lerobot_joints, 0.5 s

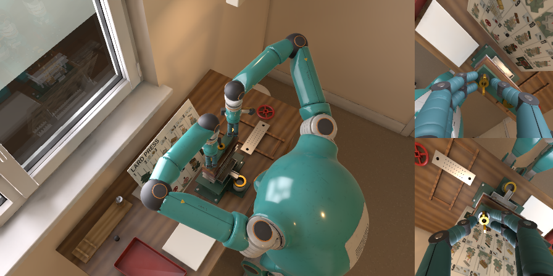R joints 134 74 -91 126 -66 81 132, 383 -148 286, -1 1 -100, -57 82 1, 22, tips 0 -20 145, 12 19 147, -12 19 146. L joints 129 49 -79 114 -69 86 45, 381 17 285, -1 -1 -100, 68 -74 0, 22, tips 0 20 145, 12 -19 147, -12 -19 147. Torso joints 409. Base. Camera -7 602 1511, 31 -45 -84, -84 -55 -1
{"right_j1.pos": 134.5, "right_j2.pos": 74.0, "right_j3.pos": -90.7, "right_j4.pos": 126.2, "right_j5.pos": -65.8, "right_j6.pos": 81.2, "right_j7.pos": 132.5, "right_grip.pos": 18, "right_thumb_x.pos": 0.0, "right_thumb_y.pos": -20.3, "right_thumb_z.pos": 145.3, "right_index_x.pos": 11.5, "right_index_y.pos": 19.1, "right_index_z.pos": 146.5, "right_middle_x.pos": -11.5, "right_middle_y.pos": 19.0, "right_middle_z.pos": 146.5, "left_j1.pos": 128.7, "left_j2.pos": 49.0, "left_j3.pos": -78.6, "left_j4.pos": 114.2, "left_j5.pos": -69.2, "left_j6.pos": 85.8, "left_j7.pos": 45.2, "left_grip.pos": 17, "left_thumb_x.pos": 0.0, "left_thumb_y.pos": 20.0, "left_thumb_z.pos": 145.4, "left_index_x.pos": 11.5, "left_index_y.pos": -18.6, "left_index_z.pos": 146.9, "left_middle_x.pos": -11.5, "left_middle_y.pos": -18.8, "left_middle_z.pos": 147.0, "t1.pos": 408.6, "forward.pos": 0.0, "left.pos": 0.0, "turn_left.pos": 0.0}

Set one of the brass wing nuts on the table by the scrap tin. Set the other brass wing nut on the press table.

{"right_j1.pos": 134.5, "right_j2.pos": 73.9, "right_j3.pos": -90.7, "right_j4.pos": 126.2, "right_j5.pos": -65.8, "right_j6.pos": 81.2, "right_j7.pos": 132.5, "right_grip.pos": 8, "right_thumb_x.pos": 0.0, "right_thumb_y.pos": -17.3, "right_thumb_z.pos": 145.4, "right_index_x.pos": 11.5, "right_index_y.pos": 9.9, "right_index_z.pos": 146.6, "right_middle_x.pos": -11.5, "right_middle_y.pos": 10.0, "right_middle_z.pos": 146.5, "left_j1.pos": 128.7, "left_j2.pos": 49.0, "left_j3.pos": -78.5, "left_j4.pos": 114.2, "left_j5.pos": -69.1, "left_j6.pos": 85.8, "left_j7.pos": 45.2, "left_grip.pos": 6, "left_thumb_x.pos": 0.0, "left_thumb_y.pos": 17.4, "left_thumb_z.pos": 145.6, "left_index_x.pos": 11.5, "left_index_y.pos": -7.6, "left_index_z.pos": 147.0, "left_middle_x.pos": -11.5, "left_middle_y.pos": -7.8, "left_middle_z.pos": 147.1, "t1.pos": 408.6, "forward.pos": -0.1, "left.pos": 0.1, "turn_left.pos": 0.0}
